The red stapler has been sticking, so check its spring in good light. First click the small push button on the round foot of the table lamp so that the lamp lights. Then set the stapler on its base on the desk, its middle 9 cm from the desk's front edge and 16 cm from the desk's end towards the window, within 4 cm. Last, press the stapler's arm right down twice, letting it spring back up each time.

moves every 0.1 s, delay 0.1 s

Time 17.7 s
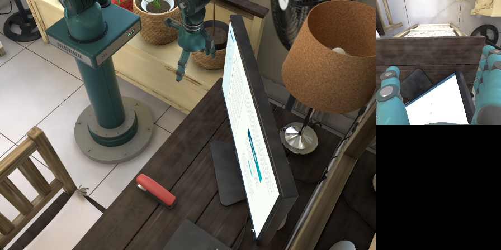C555 R501714460500600500556500583126t500424645i535574647m512574647r488574647l465574647

hold
R503502506499501498500
R507505514498503496500
R513509527496506493500
R519514537494509490500
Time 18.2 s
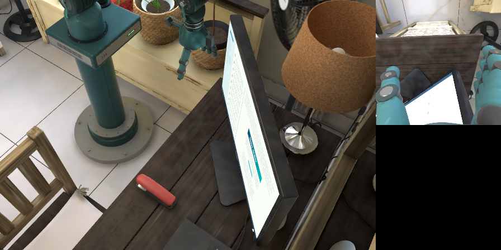C555 R503715463504600498559500581126t500424645i535574647m512574647r488574647l465574647

R523517544493510487500
R525518546492511486500
R527518544492511486500
R530519541492511485500
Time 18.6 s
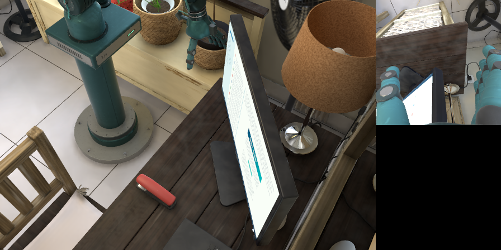C555 R513722481520597486570496572126t500424645i535574647m512574647r488574647l465574647

R534520534492511485500
R537520528492511486500
R542522520492511486500
R547522511492511485500
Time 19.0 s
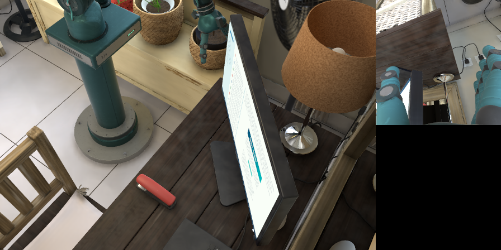C555 R528730494535589471579488560126t500424645i535574647m512574647r488574647l465574647

R549521498492510486500
R551520487493509488500
R550518477494508490500
R547516470495506492500
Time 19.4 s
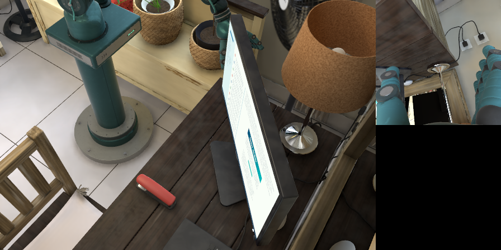C555 R548738492545578457584479550126t500424645i535574647m512574647r488574647l465574647

R543513464496505493500
R541512459496504494500
R540511457497504495500
R540511457497503496500
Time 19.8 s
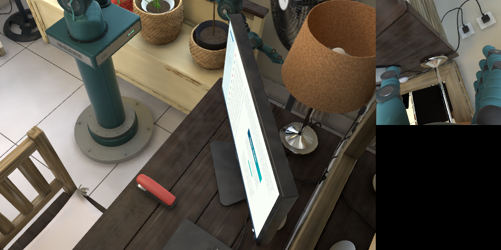C555 R566744478549572450585474546126t500424645i535574647m512574647r488574647l465574647

R539510456497503495500
R538510456497503495500
R538510457497503496500
R537510458497503496500
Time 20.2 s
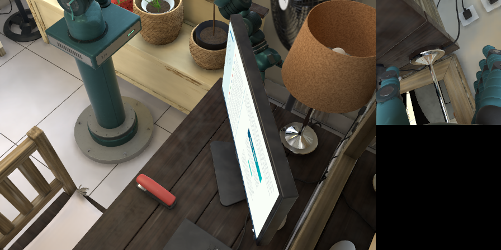C555 R582747461550567445586470542126t500424645i535574647m512574647r488574647l465574647

R533509462498503496500
R527507467498502496500
R520505475498501497500
R515505482498501498500
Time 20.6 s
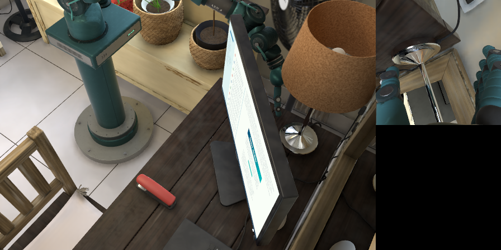C555 R595751447551563442586467540126t500424645i535574647m512574647r488574647l465574647

R509503489
hold
hold
hold
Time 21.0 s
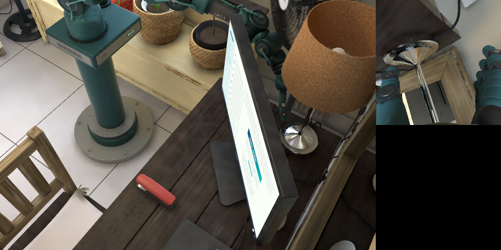C555 R598752444551562440586467540126t500424645i535574647m512574647r488574647l465574647

R501502496
R502504491
R502508488
R503508488
R503508492
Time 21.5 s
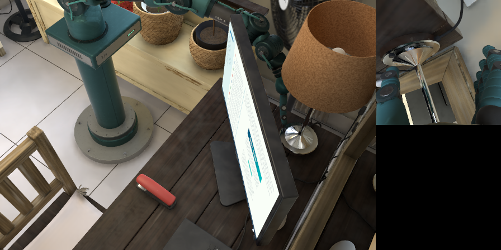C555 R599753441551562440586467540126t500424645i535574647m512574647r488574647l465574647

R502508496
R501510499
R500512499
R500509500
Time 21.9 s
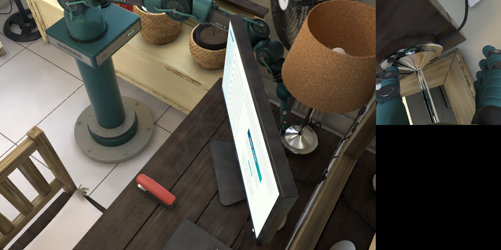C555 R599757438551562440586467540126t500424645i535574647m512574647r488574647l465574647

R500505500
R500499500
R499493501
R498486503
